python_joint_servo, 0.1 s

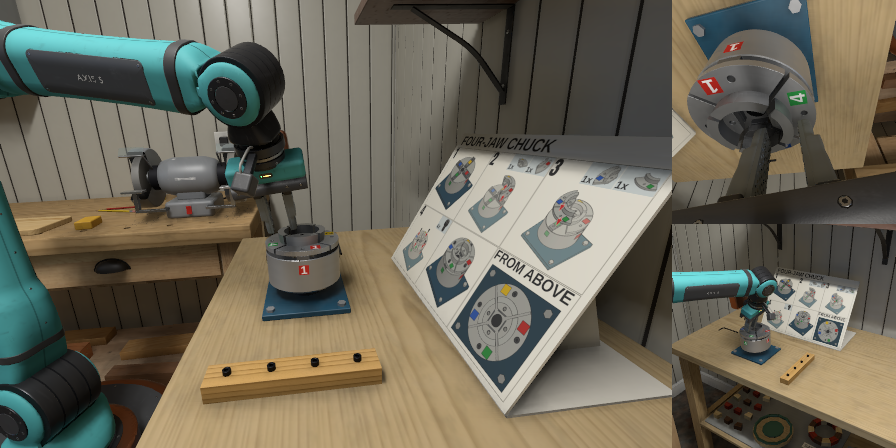R joints 14 -9 108 24 83 -112, 566 -34 987, 8 40 -91, -99 -6 -11, 27. Camera 646 -569 1134, 2 96 -28, 100 -3 -4
arm.servo_j([0.248, -0.156, 1.886, 0.424, 1.444, -1.960])
arm.gripper.move(0.027)

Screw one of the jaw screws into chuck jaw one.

arm.servo_j([0.284, -0.117, 1.805, 0.363, 1.495, -1.951])
